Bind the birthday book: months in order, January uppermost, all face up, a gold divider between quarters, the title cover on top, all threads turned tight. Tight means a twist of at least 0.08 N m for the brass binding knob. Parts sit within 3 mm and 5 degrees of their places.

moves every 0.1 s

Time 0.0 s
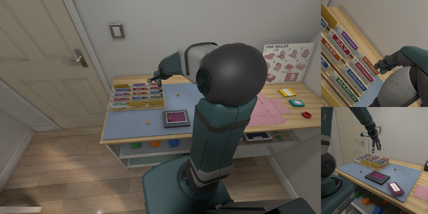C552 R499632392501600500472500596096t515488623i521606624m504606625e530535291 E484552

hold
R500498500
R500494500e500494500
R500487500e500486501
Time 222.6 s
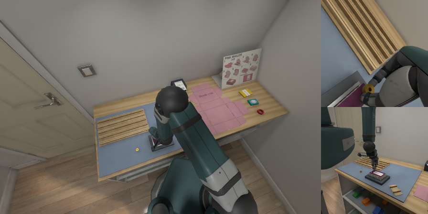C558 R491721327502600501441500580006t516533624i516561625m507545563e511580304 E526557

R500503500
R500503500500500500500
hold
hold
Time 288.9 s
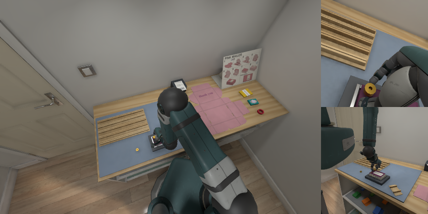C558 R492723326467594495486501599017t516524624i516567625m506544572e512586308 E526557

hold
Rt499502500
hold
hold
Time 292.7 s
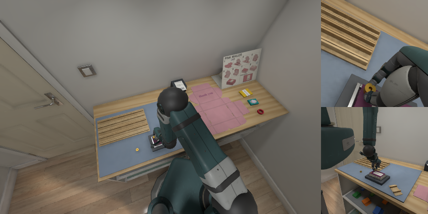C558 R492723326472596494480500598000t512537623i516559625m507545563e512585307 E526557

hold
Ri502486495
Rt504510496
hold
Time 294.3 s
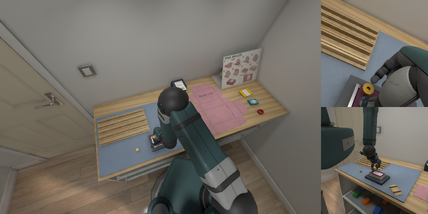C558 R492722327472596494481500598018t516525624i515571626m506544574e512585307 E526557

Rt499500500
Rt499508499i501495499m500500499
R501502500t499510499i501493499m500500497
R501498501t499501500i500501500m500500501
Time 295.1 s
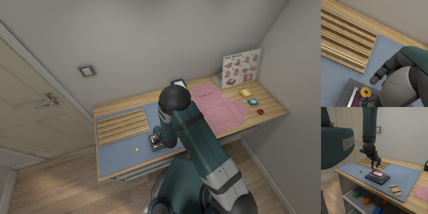C558 R491718326472596494480500598018t515524624i515570626m506544574e513581306 E526557

R482495490502489496500
R477496487503485495500i500501500
R476497485503484494500
R475496485503483494500
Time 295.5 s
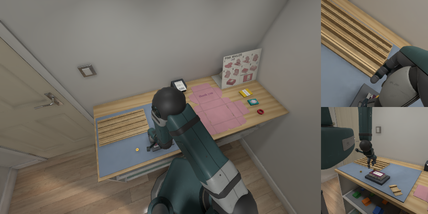C558 R483716321481598493460499592021t515522624i515571625m506544574e508578300 E526557

R474496484503483494500
R474496484503483494500
R474498484504484495500
R474501483504484495500
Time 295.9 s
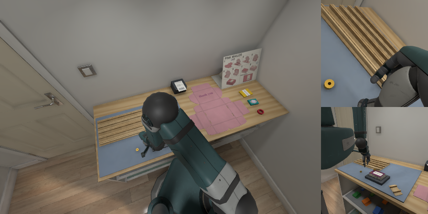C558 R473715315492600495438498579021t515522624i515571625m506544574e502575293 E526557

R475507483504484495500
R475517484504484495500
R478523486503486496500
R484523490502490497500
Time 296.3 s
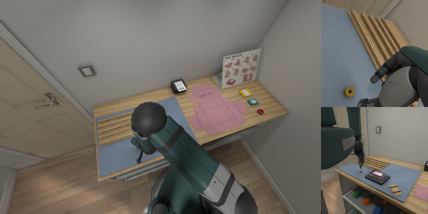C558 R463722308500600500422500562021t515522624i515571625m506544574e494581288 E526557

R491518493501494499500
R496509496501498500500
hold
hold
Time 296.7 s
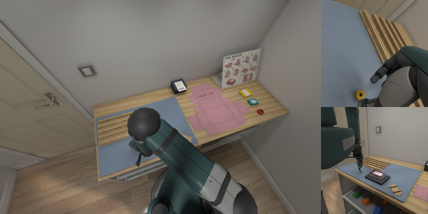C558 R460726307501600502418500558021t515522624i515571625m506544574e491586288 E526557

R502506500t500501500
R503513501
R502515501
R501513501
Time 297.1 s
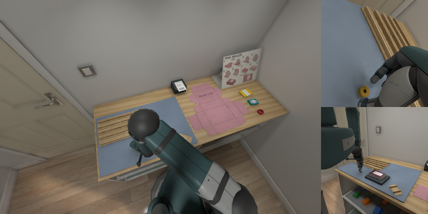C558 R461731307501600502419500558020t515523624i515571625m506544574e490590289 E526557

R500511500
R500508500
R500504500
hold
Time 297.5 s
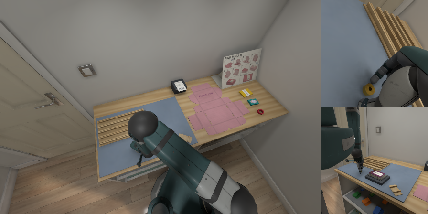C558 R461734307501600502419500558020t515523624i515571625m506544574e489594290 E526557

Rt500505500i500495500
hold
hold
Rt500506500i500494500
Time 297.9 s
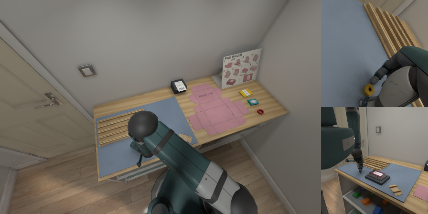C558 R461734307501600502419500558016t515526625i515569626m506544574e489593290 E526557

Rt500505500i500493500
Rt500506500
Rt500505500i501491499
Rt500505500i501490499
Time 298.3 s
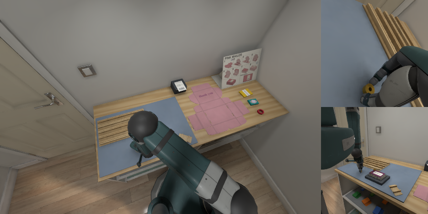C558 R460734307501600502419499558008t515532625i515566626m506544574e489593290 E526557

Rt500505500i501490499
Rt500501500i501493499
Rt500505498i501491497
Rt500510496i502486495m500500497
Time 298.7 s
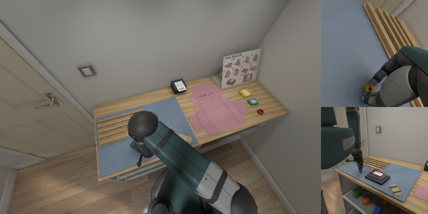C558 R460734307501600502419499558006t515533625i515563626m506544574e489593290 E526557

Rt501514495i503483494
R502498499i503484495m500500497
R502493499m500500497
R500486500m500500497
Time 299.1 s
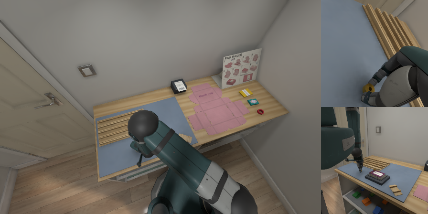C558 R461732307501600502419500558004t515534624i516562626m506544570e490592289 E526557

R500483500i502486496m500500497
R501488500
Rm500500497
hold
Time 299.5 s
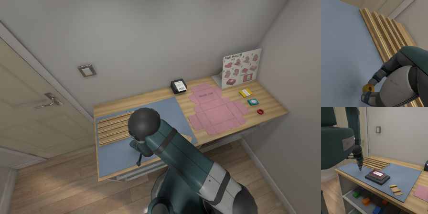C558 R461728307501600502419500558004t515534624i516562626m506544567e491587289 E526557

hold
R501486500m500500497
R505472501500501500500
R518470504500504500500
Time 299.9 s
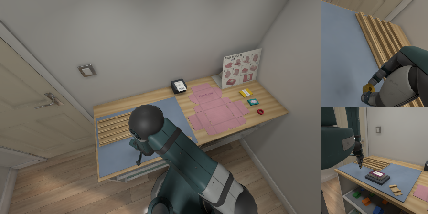C558 R463720308501600502419500559004t515534624i516562626m507544564e493582288 E526557

R532474508500507500500
R542483512500509500500
R547492513500511499500
R549496513500512499500
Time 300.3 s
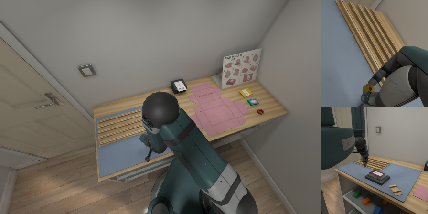C558 R481714312502600502429500570004t515534624i516562626m507544563e503573292 E526557

R546497513500512499500
R535503510500509499500
R523508507500506499500
R511507504
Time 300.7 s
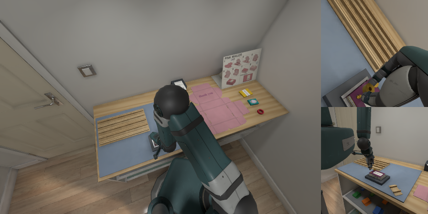C558 R494716316502600501438501578004t515534624i516562626m507544563e510574299 E526557

Rt502513496m500501499
R501500501501500500500
hold
hold
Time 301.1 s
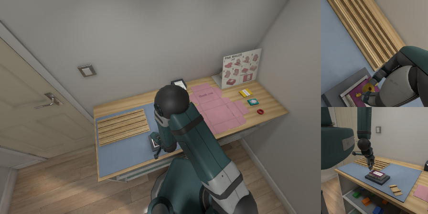C558 R494716316502600502438500578005t516534624i516562626m507545563e510575300 E526557

R501504500
R502508500
R501509500
R501507500
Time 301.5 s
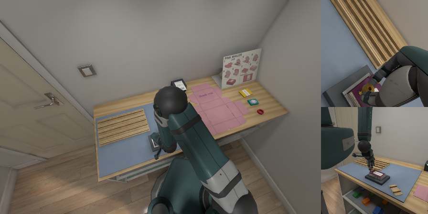C558 R495719316502600502438500578005t516534624i516562626m507545563e510578302 E526557

R500505500
R500504500
R500503500
R500503500
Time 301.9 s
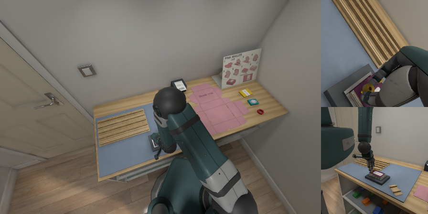C558 R495720316502600502438500578005t516534624i516562626m507545563e509580302 E526557

R500503500
R500504499
R500503500
hold
hold
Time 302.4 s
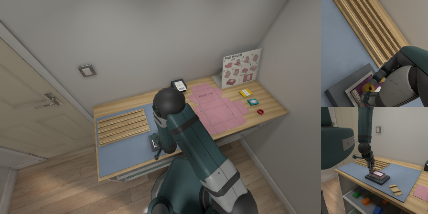C558 R495721316502600502438500578005t516534624i516562626m507545562e509581303 E526557

R502501500497507503500t502515495i502485495
R503501500495514508500t502516494i502484494
R504501500493521513500
R505501499492526517500
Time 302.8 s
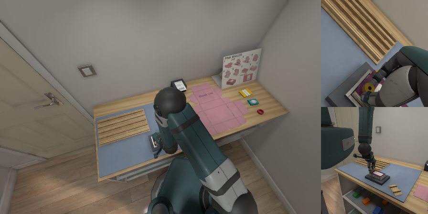C558 R495721316491599496454499589005t516534624i516562626m507545562e510582304 E526557

R505501499493526518500
R504501499496516511500
R502501500499505504500
hold
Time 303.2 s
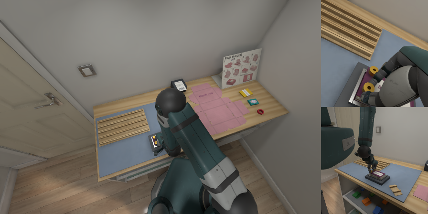C558 R496722316472596494477499597005t517534624i516562626m507545562e511586306 E526557

hold
Rt501512496i502488496
Rt500504499i500496499
Rt500499500i500501500
Rt500497500i500503500
Rt500495500i500505500
Rt499492500i500507500m500499505
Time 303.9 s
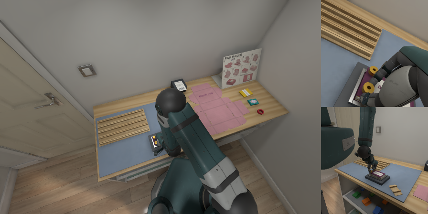C558 R496722316472596494477499597010t517531624i516565626m507545562e511586306 E526557

Rt499494500i500505500m500499506
hold
Rt499499500i499500500m500500506
Rm500500506
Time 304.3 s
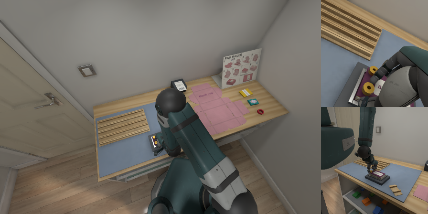C558 R496722316472596494477499597017t516525624i516570626m507544569e511586306 E526557

hold
Ri500499500
hold
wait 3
R500501500e498501503
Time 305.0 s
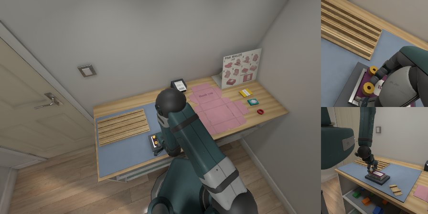C558 R496722316472596494477499597017t515525624i515569626m507544574e511586306 E526557

Re497502506
Re496503507
Re497503506
Re498502505
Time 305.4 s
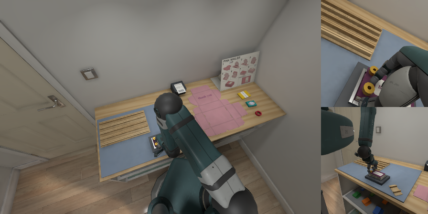C558 R496730316472596494477499597017t515525624i515569626m507544574e509595309 E526557

hold
R501499499e499500502
Re499499503
R500499500e498500502
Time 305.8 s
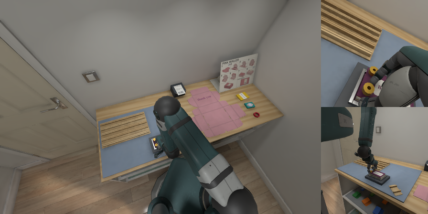C558 R496736316472596494477499597017t515525624i515569626m507544574e508601310 E526557

Re500501502
hold
hold
hold
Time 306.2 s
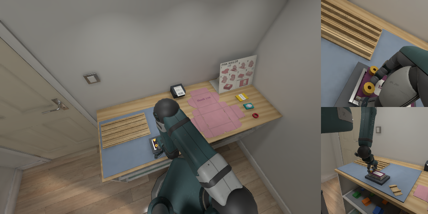C558 R496739316472596494477499597017t515525624i515569626m507544574e508604310 E526557

hold
R498499499503485489500t500501500i500498500
R496498499508470479500
R495498498513462476500t500505499i500494499
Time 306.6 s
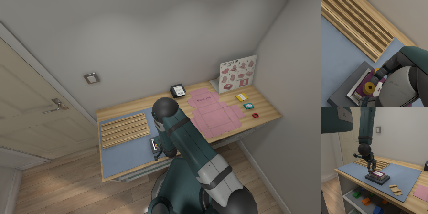C558 R496739316494600498450499586016t515525624i515567626m507544574e507601309 E526557

R495499496516459477500t500503500i500498500
R496500495522457478500t500504499i501494499
R498501494527457480500t500507499i501491498m500500497
R500502493532461484500t501512497i502486496
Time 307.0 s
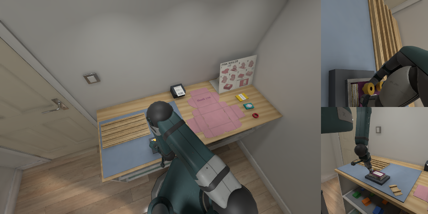C558 R495739316515591538408499538007t515531623i516562625m507544572e502602305 E526557

R501503492533467488500t501509498i502489497m500500497
R501502494523480493500t501509497i502488496m500500497
R501501497508494498500t501509497i502487496m500500497
R501500502489510503500t501512497i502486496m500500497
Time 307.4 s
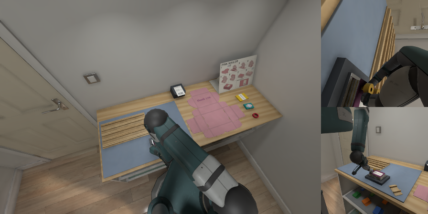C558 R495739315510579561401500517005t515533623i516561625m507544569e499613304 E526557

R500498504474523507500m500500497
R501498505468533513500t501511497m500500497
R502498505469541517500i502486495m500500497
R503499505473544520500
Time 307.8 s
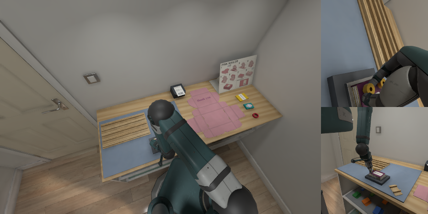C558 R495739315510599514424499565005t514533623i516561625m507544565e503601306 E526557

R505500504477546523500t503509497i502488496m500501497
R506501502482546527500i502489496
R507502500487545531500
R507503498492542536500t503510497i501488496
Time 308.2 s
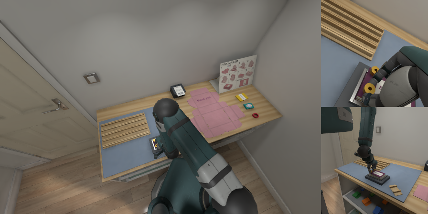C558 R495739315467594495483500598006t514533623i516562625m507545563e508603310 E526557

R508504497497537537500t504511497i502486496
R506503498499522525500
Rt502511497i502486495
R501500499501501502500
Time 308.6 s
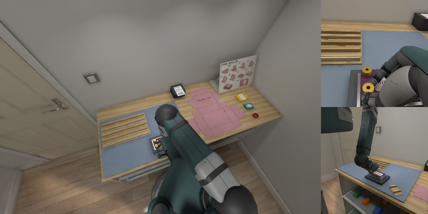C558 R496739315441581505510501600005t516533623i516561625m507545563e509616312 E526557

Rt501510497i502487495
hold
Rt501508497i502491497
R500500499t500503499i500497499
R499500499500497497500t500499500i499501500
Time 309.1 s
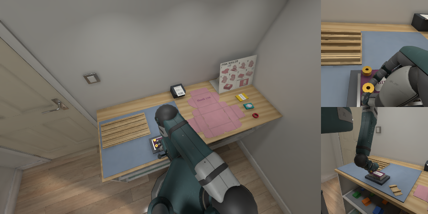C558 R496739315441581506510500600006t516533623i516562625m507545563e509617312 E526557

R497498500500487485500t500497500i499503500
R495496501501476473500
R494496501505465467500t500497500
R494497500509459467500
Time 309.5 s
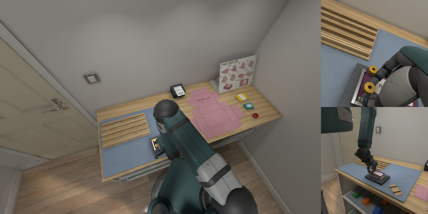C558 R495739315473596495476499597011t516530623i515566625m507545563e508604310 E526557

R494498499513456470500
R495499497518454473500t499498501i500499500m499498512
R496500495523454476500t500503500i501496499m499498511
R497501493528456480500t500507499i501492498m500499506
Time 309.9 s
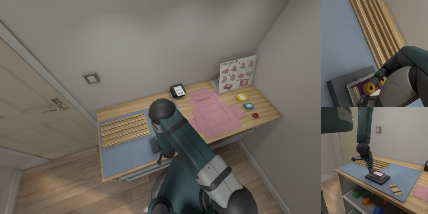C558 R495739315512598518419499559011t515529624i515566625m506543571e503600306 E526557

R499503493533460484500t501512497i502487497m500500498
R501504493533466488500t500508498i501490498
R501502494522480493500t501510497i502487496m500500497
R501501497507494499500m500500497
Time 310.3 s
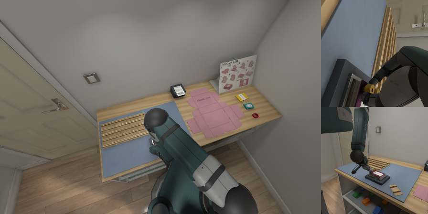C558 R495739314510578562401500515005t516533623i515563625m506543569e498612304 E526557

R501499502489510504500t501512497i502486496m500500497
R500498505475523507500i502487496m500500497
R501497506469533512500m500500497
R501498506469540516500m500501498
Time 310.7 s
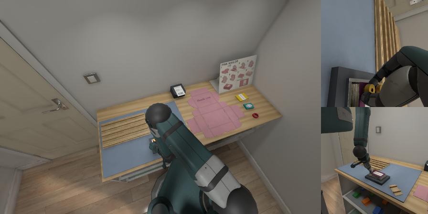C558 R495739315514593533410499544004t515534623i515562625m507543565e502603305 E526557

R503499506473544520500
R504500504477546524500
R506501502482546528500m500501499
R508502501487545531500
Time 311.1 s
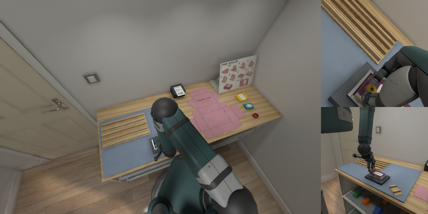C558 R495739315487599495458499591005t515534624i515563625m507544564e507601309 E526557

R508504498492542536500
R508504497496537537500t501508497i502490497
R506503497499522524500t500503499i500496499
R502501498501505506500t500499500i500501500
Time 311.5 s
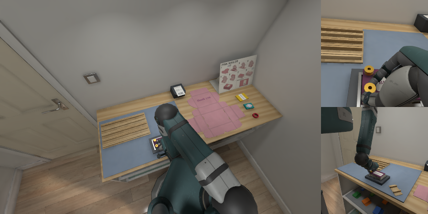C558 R496739315443582504508501600005t516534624i516563625m507545563e509616311 E526557

R499499500501489487500t499497500i499503500
R496497501502476473500i500502500
R494496501505465467500
R494496500509458466500t500499500
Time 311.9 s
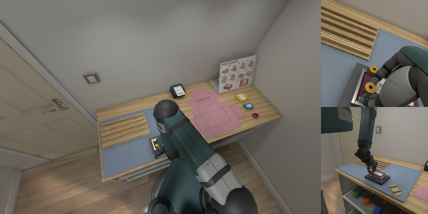C558 R495739315472596494476499597010t515531624i515566625m507545563e508605310 E526557

R494497499514455469500
R495499497518454473500t500501500i500498500
R496501495523455477500
R497502493528456480500t500501501i500496500m500499511
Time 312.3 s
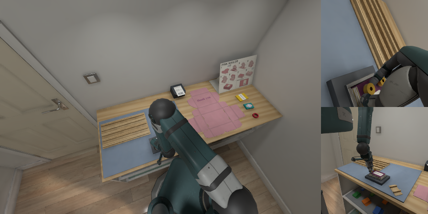C558 R495739315512598518419499559009t515531624i515566625m507545563e503600306 E526557

R499503493532460484500i500498499
R500503493533467488500t500504499i501494498m500500508
R501502495523480494500t501510497i502489497m500501499
R501500498507494499500t501513495i502487496m500500497
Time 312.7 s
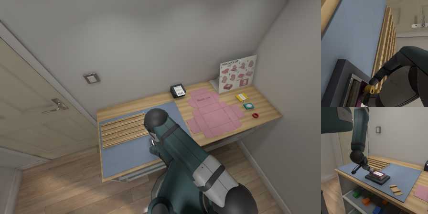C558 R495739314509577563401500515006t515533624i516562624m507544572e498613304 E526557

R500499503488510503500t501512496m500500497
R499498505475522507500t501513496i502488496m500500497
R500497506469533512500m500500497
R502498507468541517500i502488496m500500497
